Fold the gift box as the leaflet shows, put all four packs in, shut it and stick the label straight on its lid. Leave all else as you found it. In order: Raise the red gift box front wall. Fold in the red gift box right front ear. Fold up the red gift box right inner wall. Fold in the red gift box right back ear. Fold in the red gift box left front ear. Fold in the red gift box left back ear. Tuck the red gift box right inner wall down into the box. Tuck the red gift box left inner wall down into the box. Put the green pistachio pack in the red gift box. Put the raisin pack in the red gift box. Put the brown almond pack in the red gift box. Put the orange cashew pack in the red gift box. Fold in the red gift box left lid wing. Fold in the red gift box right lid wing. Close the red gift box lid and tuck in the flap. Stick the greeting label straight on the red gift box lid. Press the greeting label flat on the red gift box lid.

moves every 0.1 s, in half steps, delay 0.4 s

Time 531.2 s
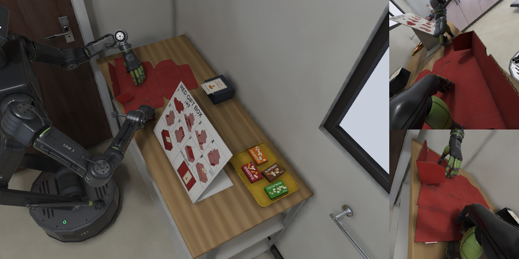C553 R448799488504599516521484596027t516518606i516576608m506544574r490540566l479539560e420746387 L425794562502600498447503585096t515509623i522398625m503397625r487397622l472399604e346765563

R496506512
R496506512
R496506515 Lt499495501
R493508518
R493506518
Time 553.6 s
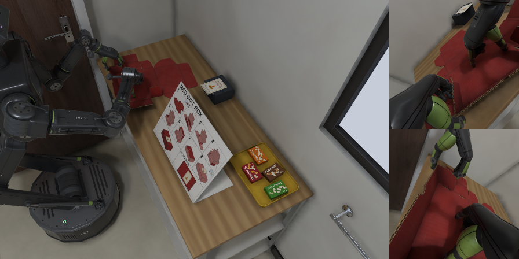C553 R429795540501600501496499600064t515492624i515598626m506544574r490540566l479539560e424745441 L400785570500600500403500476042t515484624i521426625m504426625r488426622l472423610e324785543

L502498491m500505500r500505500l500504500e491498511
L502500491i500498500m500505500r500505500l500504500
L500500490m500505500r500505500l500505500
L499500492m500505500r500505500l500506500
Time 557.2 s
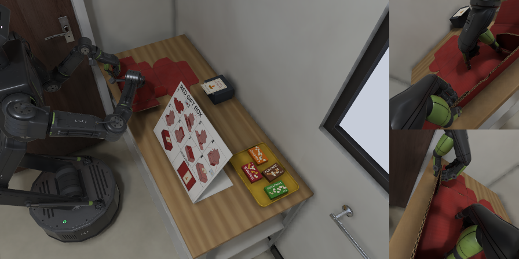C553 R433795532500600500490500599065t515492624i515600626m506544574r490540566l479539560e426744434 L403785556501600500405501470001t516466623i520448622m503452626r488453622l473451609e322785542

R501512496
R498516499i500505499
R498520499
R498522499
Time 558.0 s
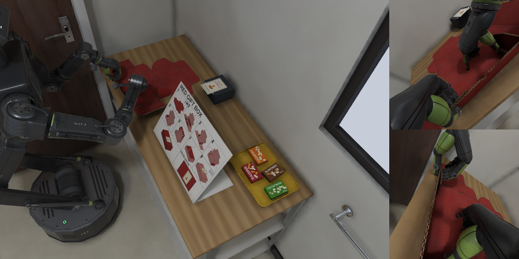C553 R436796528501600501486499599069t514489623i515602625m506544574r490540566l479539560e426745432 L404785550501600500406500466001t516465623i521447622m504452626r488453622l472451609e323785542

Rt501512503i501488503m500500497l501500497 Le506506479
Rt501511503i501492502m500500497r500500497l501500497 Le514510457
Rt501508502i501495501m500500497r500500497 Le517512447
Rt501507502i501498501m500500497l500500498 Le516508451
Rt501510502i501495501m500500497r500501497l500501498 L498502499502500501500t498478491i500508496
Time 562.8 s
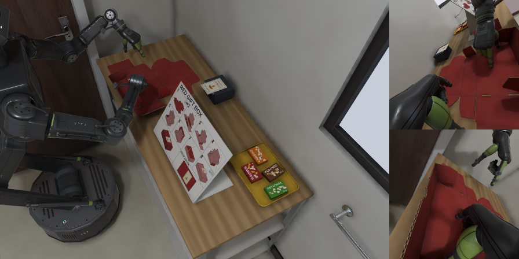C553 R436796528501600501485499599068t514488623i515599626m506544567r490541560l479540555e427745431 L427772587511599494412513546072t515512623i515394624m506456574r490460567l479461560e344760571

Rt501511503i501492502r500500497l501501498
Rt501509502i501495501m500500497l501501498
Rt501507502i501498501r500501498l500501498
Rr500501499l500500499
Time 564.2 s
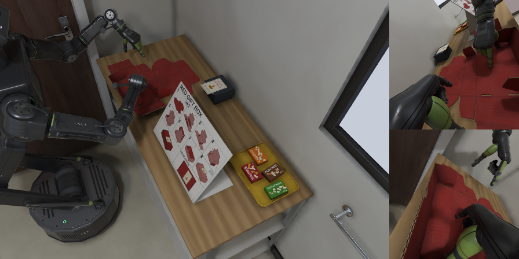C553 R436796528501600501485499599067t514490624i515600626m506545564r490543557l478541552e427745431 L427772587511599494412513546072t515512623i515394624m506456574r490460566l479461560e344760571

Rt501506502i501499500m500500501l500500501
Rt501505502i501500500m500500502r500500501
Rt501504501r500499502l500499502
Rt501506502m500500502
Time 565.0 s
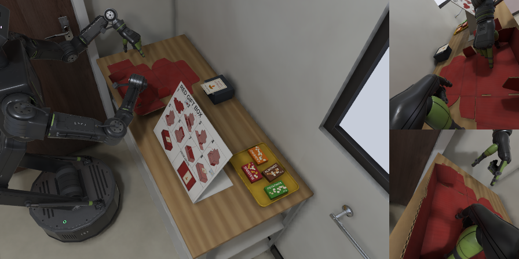C553 R436796528501600501485499599068t514489623i515599626m506544570r490541562l478539556e427745431 L427772587511599494412513546072t515512623i515394624m506456574r490460566l479461560e344760571

Rt500512503i500494501m500500497r500501497l500501498
Rt500510503i500496501m500500497l500501498
Rt501509503i501498501m500501498r500501498
Rt501508502i501499500r500500499
Rt501506502i501500500m500500502r500499501l501499501
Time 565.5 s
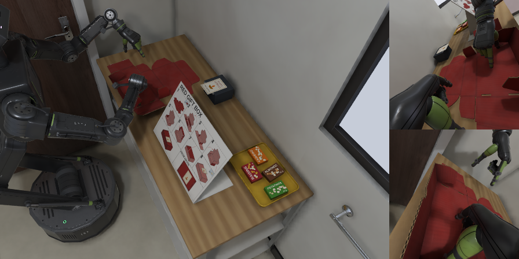C553 R436796528501600501485499599066t514489623i515598626m506544566r490542559l479541554e427745431 L427772587511599494412513546072t515512623i515394624m506456574r490460566l479461560e344760571

Rt501507502i501498501m500499503r500499502
Rt501505502i501498501m500499503r500499503l500499502
Ri500499500m500500503
Rr500500502l500500502
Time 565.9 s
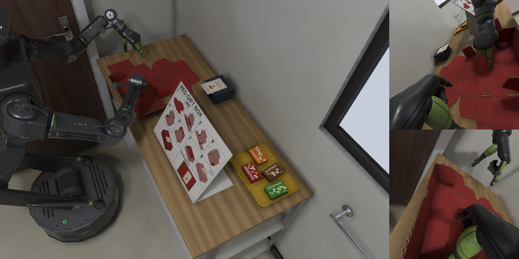C553 R436796528501600501485499599068t514490624i515600625m506545565r490542558l478541553e427745431 L427772587511599494412513546072t515512623i515394624m506456574r490460566l479461560e344760571

Rt500504501m500500502r500500502
Rt501506502i501499501
Rt501510502i501496501
Rt501509503i501497501m500500498r500500498l501500499
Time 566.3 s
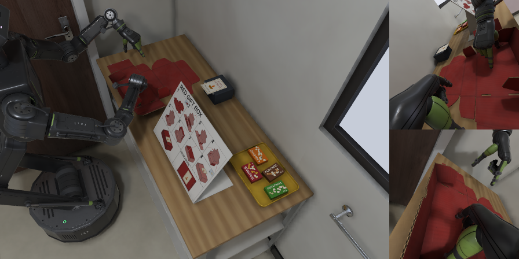C553 R436796528501600501485499599067t514489623i515599626m506544569r490541561l478540555e427745431 L427772587511599494412513546072t515512623i515394624m506456574r490460566l479461560e344760571

Rt500507502i500497501
Rt500506502i500498501
Rt501505501i501499500m500500501r500500501
Rt501509502i501495501m500500501r500500501
Rm500500499r500500499
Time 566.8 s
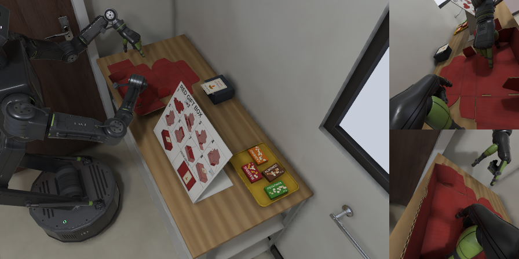C553 R436796528501600501485499599067t514489623i515600625m506544569r490541561l479540555e427745431 L427772587511599494412513546072t515512623i515394624m506456574r490460566l479461560e344760571

Rt501508503i501498501r500501498l500500499
R498522493t501507502i501500500 L498498499
R495522496t500506502i500501500m500500501r500500501l500500501 L497498500 B500498500
R493522499t500508502i500498500 L496498505 B501495501
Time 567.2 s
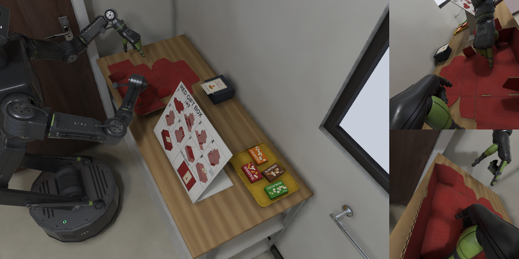C553 R436796528501600501485499599067t514489623i515598626m506544569r490541561l479540555e427745431 L427772587511599494412513546072t515512623i515394624m506456574r490460566l479461560e344760571

R492520501t501510503i501496501r499500500l501500500 L495498506 B502493501
R491522505m500500498l500500499 L495498509 B502492502
R488522508t501508502i501496501r500501498l500501498 L492498514 B502490502
R486522511497502500500t500506502i500497501r500500499 L487498516500502500500 B502488502
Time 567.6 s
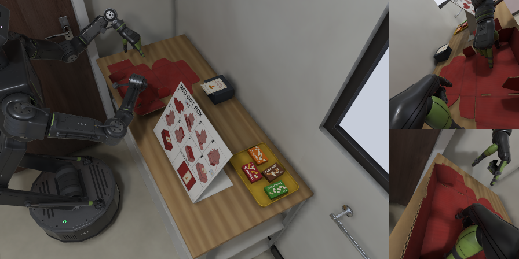C553 R436796528501600501486499599067t514489623i514599626m506544568r490541560l479540555e427745431 L427772587511599494412513546072t515512623i515394624m506456574r490460566l479461560e344760571

R484522513t500505502i500499501m500500501l501500500 L487498516 B503487502
R484522513t501504501m500500502r500499502l501499502 L489498517 B503486503
R483520515i501500500m500500503r500499503 L488498518 B503485503
R483520515t501505501i501499500m500500503l500499502 L486498520 B503485502
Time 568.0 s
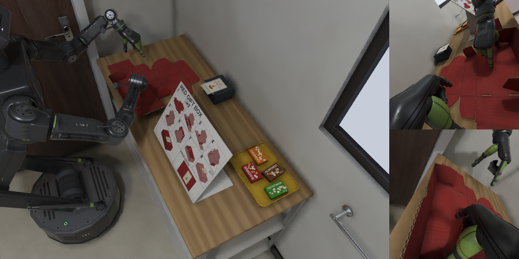C553 R436796528501600501485499599067t514490624i514600625m506544566r490542559l478541554e429745431 L427772587511599494412513546072t515512623i515394624m506456574r490460566l479461560e345759569

R482520513497502500500t501506502m500500501l500500501 L486498520 B503485502
R482520513 L486498520500502500500 B503485503
R482520513t501505501i501500500 L485498519 B503485503
R484520513m500500501 L486496517 B503485502
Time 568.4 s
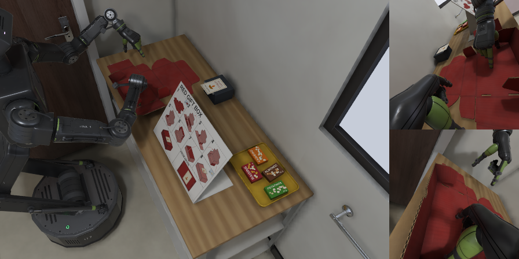C553 R436796528500600501485499599068t514489623i514600625m506544569r490541561l479540555e432745430 L427772586511599494412513546072t515512623i515394624m506456574r490460566l479461560e347758565

R486520511497502500500t501508502i501497501 L489498517 B503486502
R485520509t501507502i501498501m500500499r500500499l500500499 L490498515502502501500 B503488502
R487520507t501505502i501499501 L490498512 B502490502
R489520507i501499500m500500499 L491498511 B502491502
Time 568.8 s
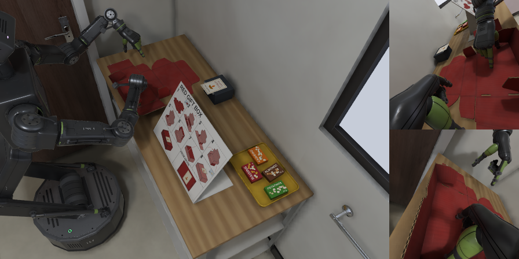C553 R436796528500600501485499599067t514489623i514599625m506544569r490541562l478540556e434745430 L427772587511599493412513546072t515512623i515394624m506456574r490460566l479461560e348756562

R490520502t501504501i501500500m500500501r500500501l501500501e495502506 L492498509 B502492502
R493520499t501503501m500500502 L495498506 B501494501
R497520497t501506502i501498501 L497498503 B500497500
R497520495t501505501i501498500 L497498500
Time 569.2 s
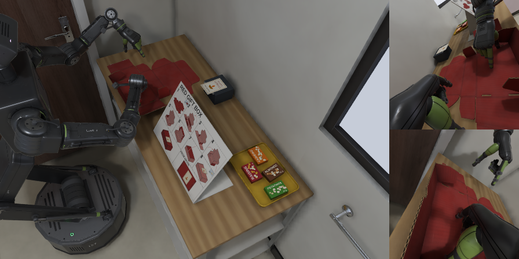C553 R436796528500600500485500599067t514490624i514600625m506544569r490541561l478540555e436745430 L427772586511599494412512547072t515512623i515394624m506456574r490460566l479461560e350755559

Rt501504501i501499500
R498520493500500500500t501503501
Rt501503501i501499501r500500501l500500501
Rt501503501m500500501
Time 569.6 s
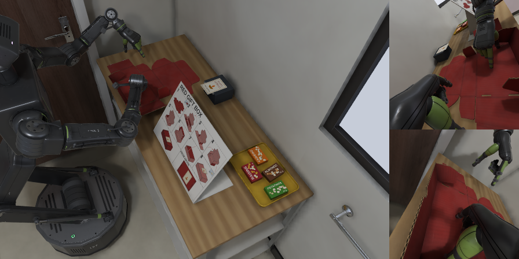C553 R436796528500600500485500599067t514491624i514601625m506544571r490541562l479540556e437744430 L427772586511599494412512546072t515512623i515394624m506456574r490460566l479461560e350754558

Rr500500501
Rt501502501m500500501r500500501l500500501
Rm500500501
Ri501500500r500500501
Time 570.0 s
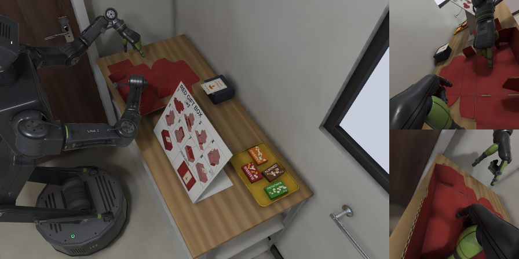C553 R436796528500600501485499599067t514490624i514602625m506544571r490541563l479540557e437745429 L427772586511599494412512546072t515512623i515394624m506456574r490460566l479461560e350754558

Rt501503501i501499501
R500498497500500500500t501504501i501498501
Rm500500499r500500499
Rt501502501i501499501
hold
Rt501501500
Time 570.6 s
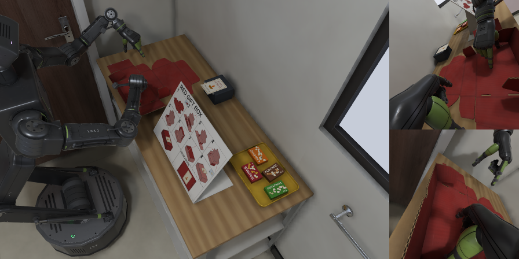C553 R436796528501600500485500599067t514490624i514602625m506544572r490541564l478540558e437744430 L427772586511599494412512546072t515512623i515394624m506456574r490460566l479461560e350754558

Ri500501500m500500501r500500501
R498502499
hold
hold
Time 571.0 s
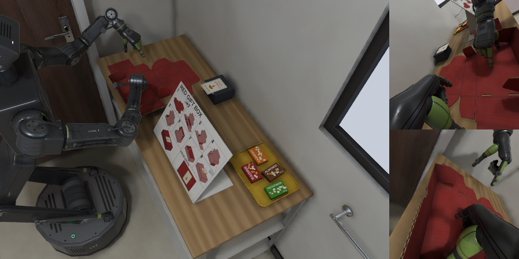C553 R436795528501600500485500599065t514492624i515600626m506544571r490541564l478540558e437744429 L427772587510599494412512546072t515512623i515394624m506456574r490460566l479461560e350754558

hold
Rm500500501
hold
Rl501499501
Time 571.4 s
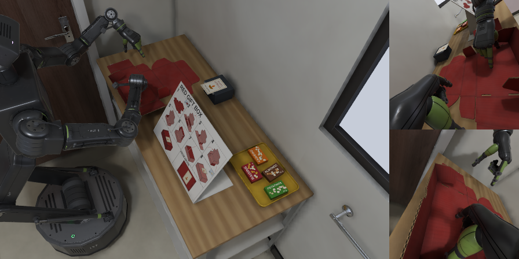C553 R436795528500600500485500599065t514492624i515601625m506544572r490541564l478540558e437744429 L427772586510599494412512546072t515512623i515394624m506456574r490460566l479461560e350754558

Rr500500501
hold
Rt500501501
hold
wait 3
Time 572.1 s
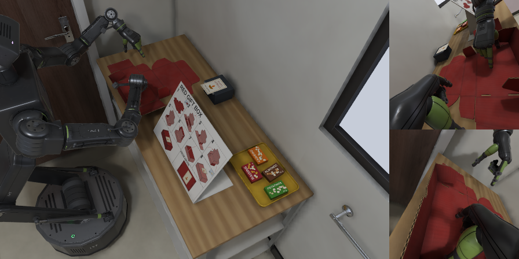C553 R436795528500600500485500599066t514491624i515601625m506544573r490541565l479539559e437744429 L427772587511599494412512546072t515512623i515394624m506456574r490460566l479461560e350754558

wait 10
R500504497 L509518505500502500500t501484501i500517500
R500506497 L517538511500504497500t501481498i500518498
R500508497 L521544512498506496500t500484495i500515494
R500510497 L523542513498506496500t500488488i501513484
R498512496 L524544514500506497500t500490486i500511486
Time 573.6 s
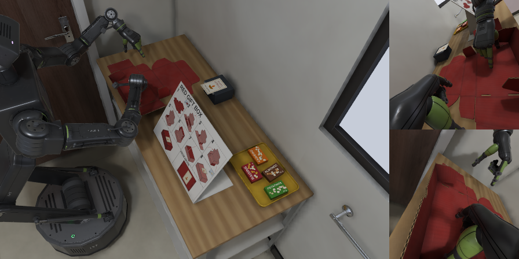C553 R436795528501600500485500599066t514492624i515601625m506544573r490541565l479539559e437744429 L428772587511599494412512547071t515512623i515395624m506456574r490460566l479461560e351754558

R498514496 L520542514500504497500t500494496i500502500l500500499
L512524507501502498500t500490495i500505499m501500498r500499498l500500498
Lt499498499i500501498m501500500r500499500l500500499
Lt500493497i501508494m500500498r500500499l500500499
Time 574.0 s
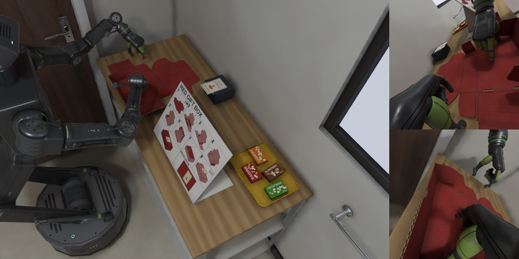C553 R436796528501600501485500599066t514491624i515601625m506544573r490541565l479539559e437745430 L433783590512599492415515550036t516489615i516420613m506456574r490460566l479461560e356751558

Lt501490498i502510495m500500497r500500497l501500497
L498498499t501501498i500498499m500500501r500500501l501500501
Ll500500502
L498498499t500507499r500500502l500500502
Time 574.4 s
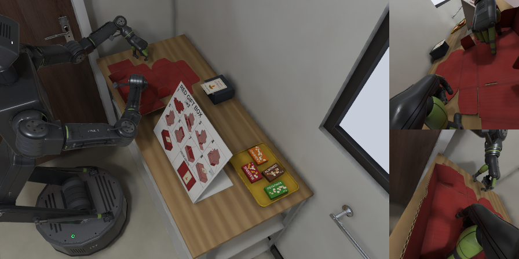C553 R436796528501600501485499599067t514490624i515601625m506544573r490541565l479539559e437745430 L435787591513599492416515552026t515481609i516425609m507456573r490459565l478461559e359750558

L497498497r500500501l500500501
hold
hold
hold
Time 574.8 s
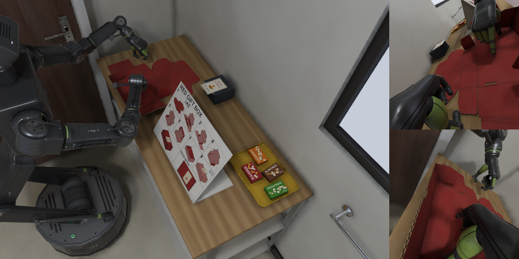C553 R436796528501600501485499599067t514490624i514601625m506544573r490541565l479539559e437745430 L435787592513599492416515552025t516481607i516425608m506456574r490460566l479461559e359750558

L501514498
L501532498500502500500
L503540497
L503536497
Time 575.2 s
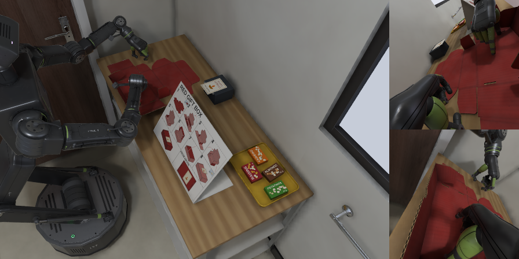C553 R436796528501600501485499599067t514490624i514601625m506544573r490541565l479539559e437745430 L434787592513599492416515551027t516482607i516424608m506456574r490460566l479461560e358750558

L500526497
L500516497
L500510497
L501510496t499500500
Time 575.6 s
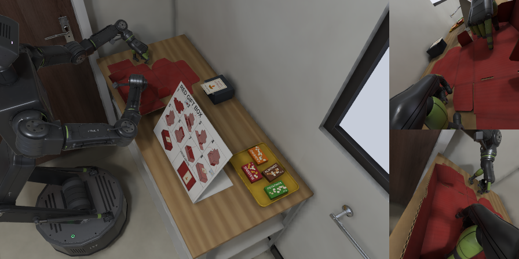C553 R436796528501600501485499599067t514490624i514601625m506544573r490541565l479539559e437745430 L435795591513599492416515552027t516482607i516424608m506456574r490460566l479461560e360750557

L503510493
R500516497 L506510487t499501500
L508510483
L508510483t501501500
